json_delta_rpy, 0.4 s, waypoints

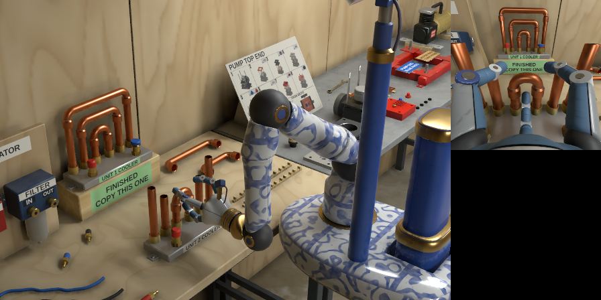R 386 299 133, 99 -4 10, 2 -87 -49, 71, tips 0 -44 146, 37 21 146, -38 22 146. Base. Camera -665 1375 1053, 57 -67 -47, -76 -65 0

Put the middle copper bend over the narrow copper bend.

{"arm": {"position": {"x": -12.9, "y": 15.2, "z": 40.0}, "rotation": {"roll": -2.0, "pitch": 11.5, "yaw": 1.4}, "thumb": {"thumb_x": 0.0, "thumb_y": -0.9, "thumb_z": 0.0}, "index": {"index_x": 0.6, "index_y": 0.8, "index_z": -0.3}, "middle": {"middle_x": 0.0, "middle_y": 0.1, "middle_z": -0.3}}, "base": {"forward": 0.0, "left": -0.4, "turn_left": 0.0}}
